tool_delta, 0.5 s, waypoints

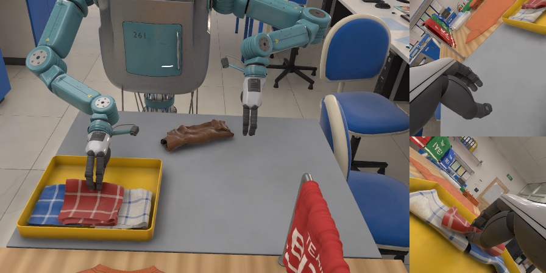R -237 641 710, -1 81 -59, 0 -59 -81, 2, tips 14 35 124, 21 51 125, 4 53 125. L 146 571 902, 0 100 -3, 1 3 100, 40, tips 15 -19 124, 21 -74 126, 4 -74 126. Base. Camera 685, 3 56 83, 100 -5 0

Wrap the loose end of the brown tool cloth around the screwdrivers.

R500489482523500501537t502484500i500523500m500521500 L500500500500500500499t500501500i500500499m500500500 B500500500
